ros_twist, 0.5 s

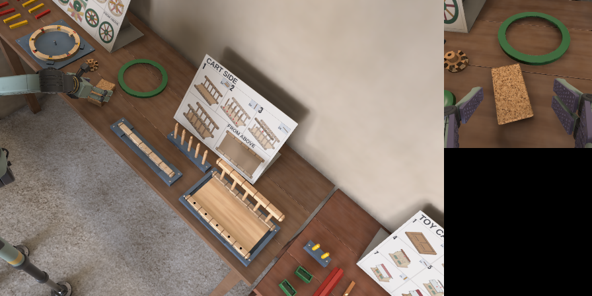R 706 50 79, 68 -1 -73, -2 -100 0, 97. Base. Camera 128 -698 1213, 50 17 -85, 56 -81 17

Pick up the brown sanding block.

twist: {linear: {x: 0.041, y: 0.027, z: -0.042}, angular: {x: -0.01, y: 0.00, z: 0.43}}
gripper: {position: 0.080}
cmd_vel: {linear: {x: 0.000, y: 0.000}, angular: {z: 0.000}}
